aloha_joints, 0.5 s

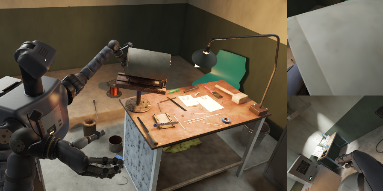R joints 62 44 -1 128 52 -92 116, 509 -252 644, 65 76 -9, 75 -65 -10, 96, tips 15 -12 123, 21 106 124, 4 106 125, -13 107 122, -28 104 102. L joints -42 53 94 93 51 -99 57, 185 762 345, 44 -15 -89, 10 -97 22, 16, tips 15 -31 124, 20 -61 125, 4 -62 125, -13 -63 122, -27 -65 109. Torso joints 729. Base. Camera 721 -706 1135, -23 81 -54, 94 32 7
[-0.734, 0.932, 1.640, 1.629, 0.894, -1.731, 0.990, 0.17, 0.015, -0.031, 0.124, 0.020, -0.061, 0.125, 0.004, -0.062, 0.125, -0.013, -0.063, 0.122, -0.027, -0.065, 0.109, 1.074, 0.765, -0.013, 2.227, 0.899, -1.606, 2.028, 1.00, 0.015, -0.012, 0.123, 0.021, 0.106, 0.124, 0.004, 0.106, 0.125, -0.013, 0.107, 0.122, -0.028, 0.104, 0.102, 0.729, 0.000, 0.000, 0.000]

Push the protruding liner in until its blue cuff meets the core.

[-0.732, 0.854, 1.725, 1.711, 0.874, -1.786, 1.009, 0.18, 0.015, -0.031, 0.124, 0.021, -0.064, 0.126, 0.004, -0.062, 0.125, -0.013, -0.064, 0.122, -0.027, -0.065, 0.109, 1.074, 0.767, -0.009, 2.230, 0.902, -1.609, 2.030, 1.00, 0.015, -0.012, 0.123, 0.021, 0.106, 0.124, 0.004, 0.106, 0.125, -0.013, 0.107, 0.122, -0.028, 0.104, 0.102, 0.729, 0.000, 0.000, -0.001]
